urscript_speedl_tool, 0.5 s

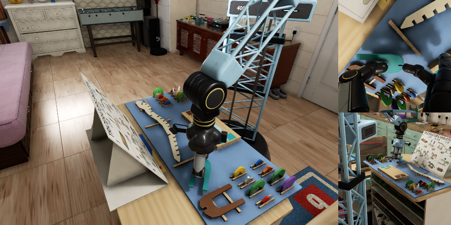R 109 513 460, 8 100 5, 34 -7 94, 34, tips 0 -28 158, 30 115 165, 0 29 160, -30 114 165. Base. Camera 1348, 0 56 83, 100 1 0

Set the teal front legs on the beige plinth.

speedl(in_tool([-0.010, 0.020, -0.027, -0.15, -0.12, -0.68]), a=5)
rq_move(223)
set_thumb([0.000, 0.007, -0.003])
set_index([0.000, 0.003, -0.002])
set_middle([0.000, -0.010, -0.003])
set_ring([0.000, -0.006, 0.005])
set_base([0.000, 0.000, 0.000])
